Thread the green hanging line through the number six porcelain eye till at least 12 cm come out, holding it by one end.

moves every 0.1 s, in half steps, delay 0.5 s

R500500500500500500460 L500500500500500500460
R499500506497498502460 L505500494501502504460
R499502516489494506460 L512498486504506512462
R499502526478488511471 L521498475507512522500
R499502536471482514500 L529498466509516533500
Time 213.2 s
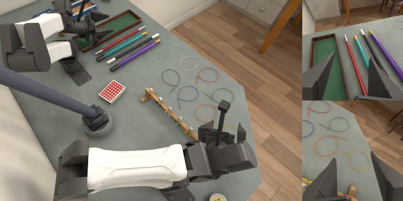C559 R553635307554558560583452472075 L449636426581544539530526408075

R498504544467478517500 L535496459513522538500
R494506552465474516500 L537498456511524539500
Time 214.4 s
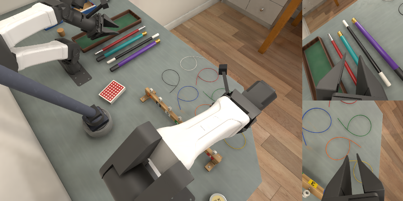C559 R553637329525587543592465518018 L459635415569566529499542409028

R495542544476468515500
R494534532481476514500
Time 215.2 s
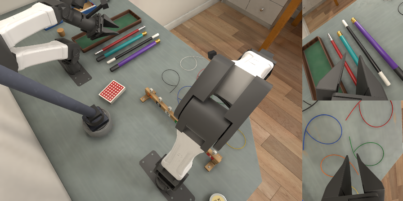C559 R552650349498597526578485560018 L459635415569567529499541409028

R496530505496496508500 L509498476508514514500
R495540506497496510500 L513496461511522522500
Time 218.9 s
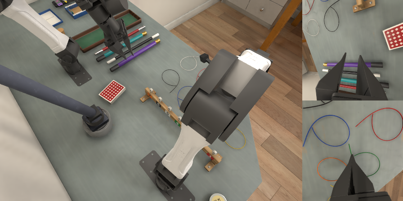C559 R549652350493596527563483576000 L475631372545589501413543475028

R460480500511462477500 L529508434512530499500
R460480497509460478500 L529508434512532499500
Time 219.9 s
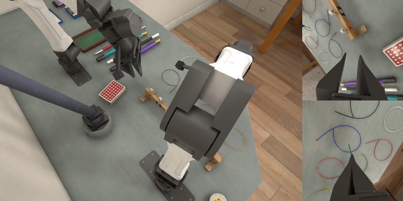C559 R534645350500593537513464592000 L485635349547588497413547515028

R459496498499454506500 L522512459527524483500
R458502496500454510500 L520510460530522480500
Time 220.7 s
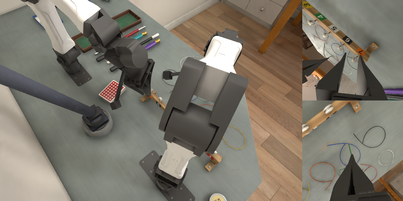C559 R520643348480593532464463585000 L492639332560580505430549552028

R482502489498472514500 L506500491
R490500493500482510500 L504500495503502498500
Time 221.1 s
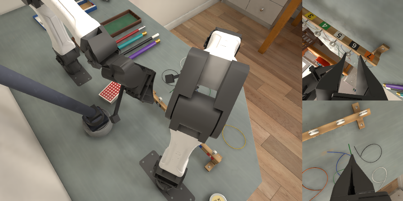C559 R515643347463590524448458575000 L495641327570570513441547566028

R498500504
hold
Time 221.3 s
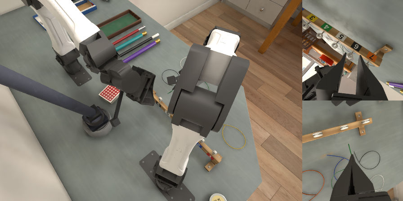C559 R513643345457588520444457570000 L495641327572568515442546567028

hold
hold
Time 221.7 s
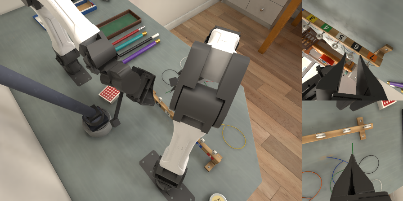C559 R512643345455587519442455568000 L495641327572568515442546568028

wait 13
R497500502498492504500
R494504499495484506500
R492506496490476510500
R488508494489472513500
R487508492489474513500
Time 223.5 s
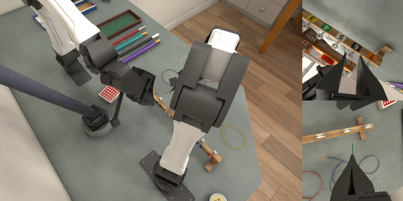C559 R512644345455587519442455568000 L495641327572568515442546568028

R487506492493478510500
R488504491495486506500
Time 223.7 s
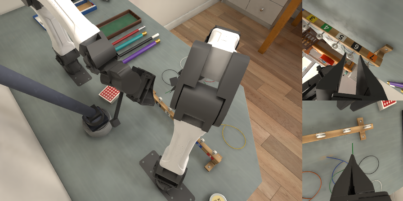C559 R512644345453587516440455566000 L495641327572568515442546568028

R491502494
hold
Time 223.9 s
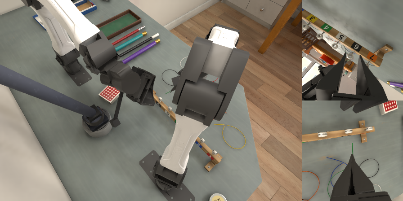C559 R511645344449585509436455563000 L495641327572568515442546568028

hold
hold
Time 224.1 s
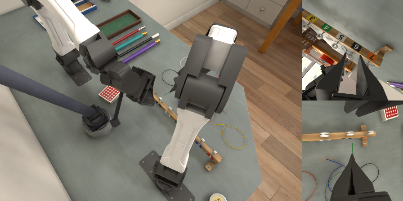C559 R510645344446584504434455560000 L495641327572568515442546568028

hold
hold
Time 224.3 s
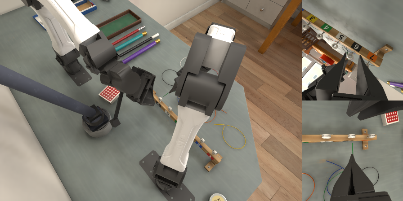C559 R509645343445583501433455558000 L495641327572568515442546568028

hold
hold
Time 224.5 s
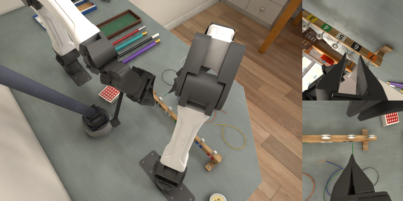C559 R509645343445583501433455558000 L495641327572568515442546568028

hold
hold
hold
hold
hold
hold
L503498498
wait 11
R490502490 L505498496
R484502485 L506500498
R481502481 L509500498
R483498487 L510500500499500498500
R486496491 L511502502
R486498491 L512504503497500500500
R484498489 L512504503
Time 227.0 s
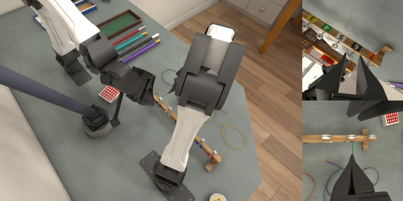C559 R508646342445583501432455558000 L495641327572568515442546568028

R484500489 L510506503
R486500491 L507508502
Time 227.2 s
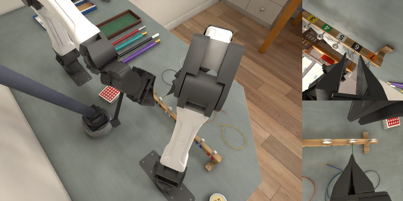C559 R507646341444583500432455558000 L496641327572568515443546568028

R486500491 L506506501
L504506502500500500500
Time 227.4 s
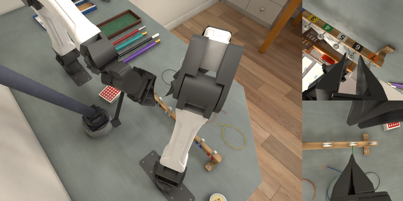C559 R506646340444583500432455558000 L496641327572568515443546568028

hold
hold
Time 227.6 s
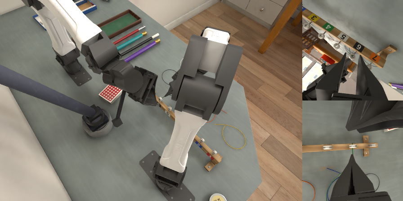C559 R505646339445583500432455558000 L498641327572568514443547567028

L500504500
hold
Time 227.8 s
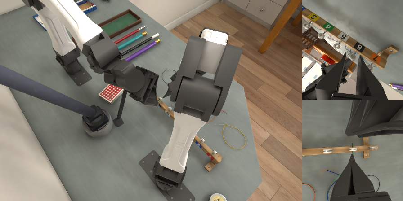C559 R504646338445583500432455558000 L498641327572568514443547567028

hold
hold
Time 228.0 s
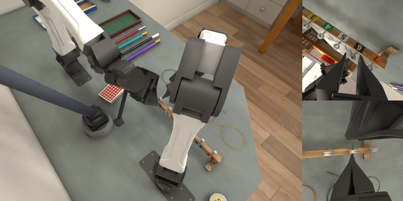C559 R503646338445583500432455558000 L499641328572568514443547567028

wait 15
L505508506
L510514510
L514518512
L514518512
L510514510
hold
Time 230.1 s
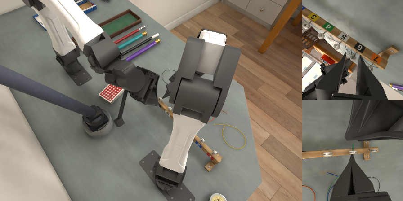C559 R503646338445583500432455558000 L499641327573567514443548567028

L501506502
L500506500501502502472
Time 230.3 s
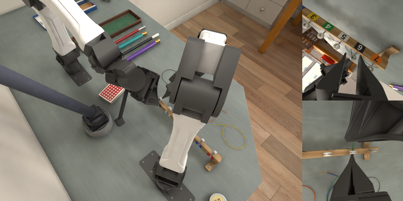C559 R503646338445583500432455558000 L500642328573567514443548567028

hold
hold
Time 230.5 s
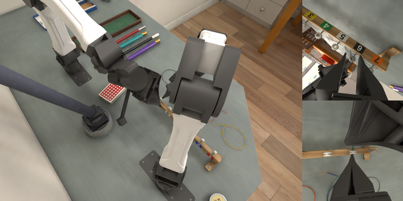C559 R503646338445583500432455558000 L501643329573567514443548567028

hold
hold
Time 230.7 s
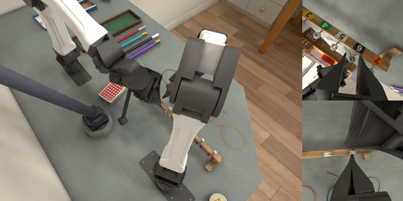C559 R503646338445583500432455558000 L501644330573567514443548567028

hold
R496498501501500502526
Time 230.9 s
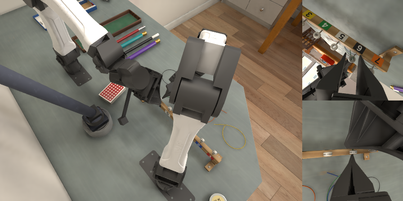C559 R503646338445583500432455558000 L501644330573567514443548567009

hold
hold
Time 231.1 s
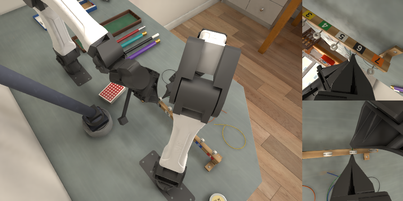C559 R503646338445583500432455558000 L501644330573567514443548567000

hold
R489488508 L498506497498502504500
R497484510 L490508490491504512500
R506476515504504502500 L477512479484506519500
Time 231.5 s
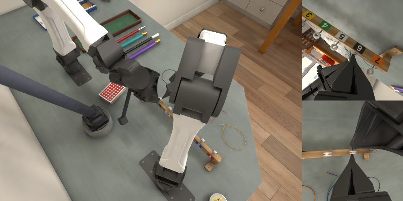C559 R503646338445583500432455558005 L501644330573567514443548567000

R517472520509506496500 L462516468477508527500
R528474521512510486500 L452520458473510530500
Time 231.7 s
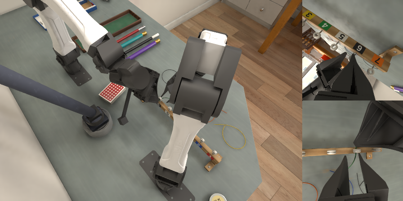C559 R504647337447585499430457557026 L501644330573567514443548567000

R535474521517512475500 L446526453469512533500
R539474523521514467500 L444528452468510534500
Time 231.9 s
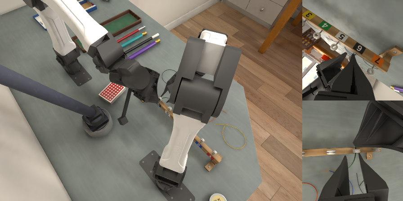C559 R504647337447585499430457557026 L501644330573568513443548567000

R542472524524516465500 L441534454468510534500
R542474524523516463500 L440542460471510534500
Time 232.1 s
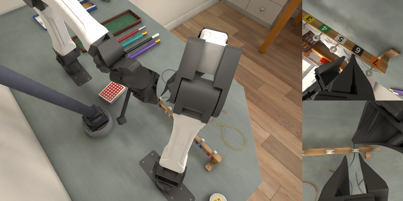C559 R505645338447585500431457558026 L500645328569571509442548566000

R541478519521514465500 L440544460472512536500
R543478518520516463500 L448540464474510532500
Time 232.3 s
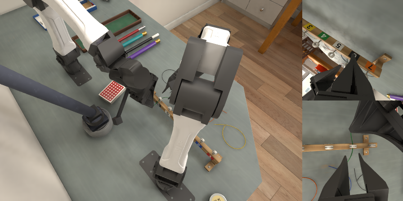C559 R508643340451587504431458558026 L494647324561579499440547564000

R543476518521516465500 L456532468477508527500
R539476519519514466500 L469522478486506518500
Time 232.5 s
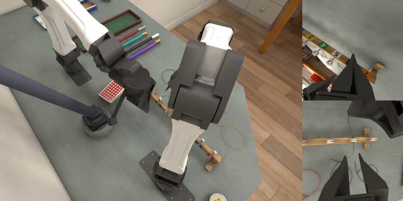C559 R511641342460591512429461558026 L490649319554584488438548561000

R529480516517510473500 L486514491493502510500
R520488510513506481500
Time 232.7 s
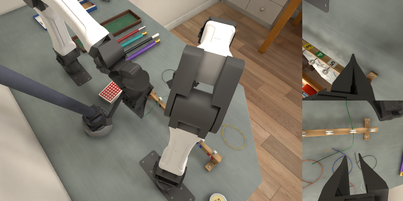C559 R515638344471594520427465559026 L485652315544587479435547559000

R511494504507504490500
hold
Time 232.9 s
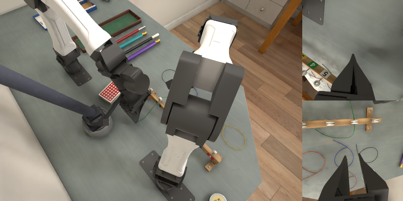C559 R517637345479595524426468560026 L481654313537589473433546558000

hold
hold
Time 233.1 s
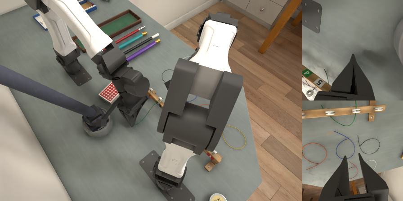C559 R521635346491595531426473562026 L478656310531589467432545558000

hold
L497506502500500503526
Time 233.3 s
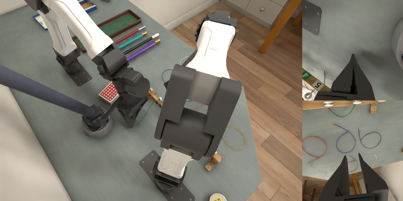C559 R523634347499594535426476562026 L478657310530589466431545557000

hold
hold
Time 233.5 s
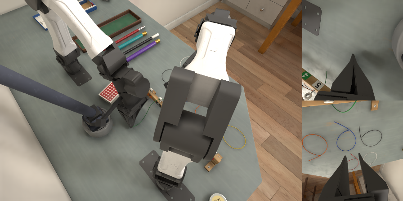C559 R524634347499594535426476563026 L478657310530589466431545557000

L498506501
L498496501
L498476501
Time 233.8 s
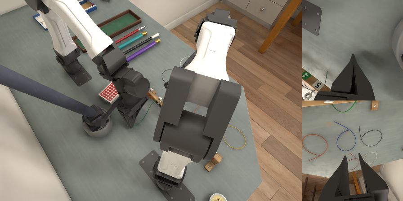C559 R524634347499594535426476563026 L478657310530589466431545557000

L500450500
L503422498499498498500
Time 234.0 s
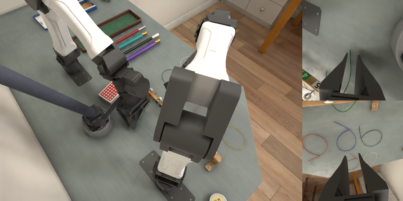C559 R524634347499594535426476563026 L478657310530589466431545557026

L503412498
L503422500
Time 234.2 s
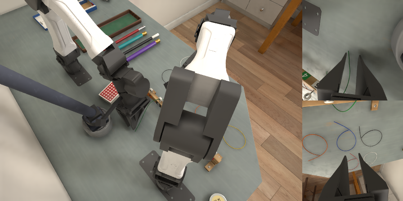C559 R524634347499594535426476563026 L478657310530589466431545557026

L500446500
hold
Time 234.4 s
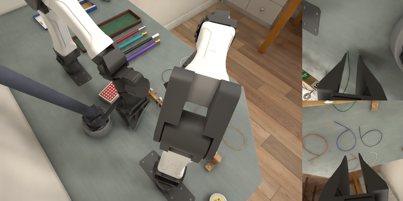C559 R524634347499594535426476563026 L477655310528590467431543558026

hold
hold
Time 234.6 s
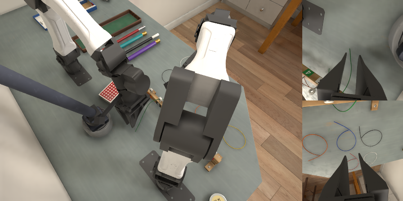C559 R524634347499594535426476563026 L477649310529590466431544557026

hold
hold
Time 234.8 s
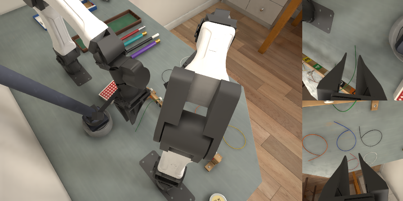C559 R524634347499594535426476563026 L478642310530589466431545557026

hold
hold
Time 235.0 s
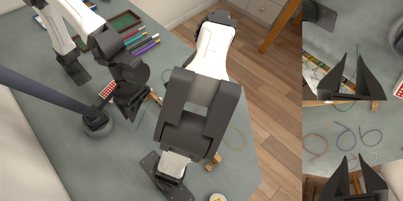C559 R524634347499594535426476563026 L477641310529589466431544557026

hold
hold
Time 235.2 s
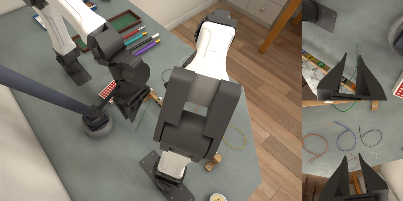C559 R524634347499594535426476563026 L477641310529590466431544557026

hold
hold
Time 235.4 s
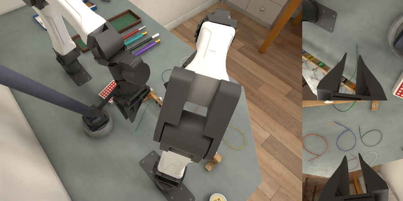C559 R524634347499594535426476563026 L477641310529590466431544557026

hold
hold
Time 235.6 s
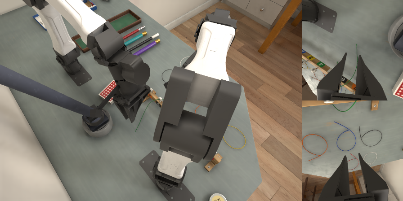C559 R524634347499594535426476563026 L477641310529590466431544557026

hold
hold
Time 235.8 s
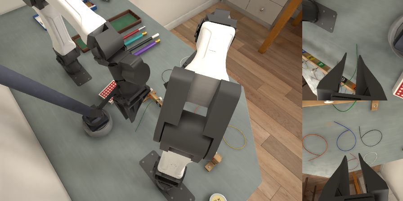C559 R524634347499594535426476563026 L477641310529590466431544557026

done
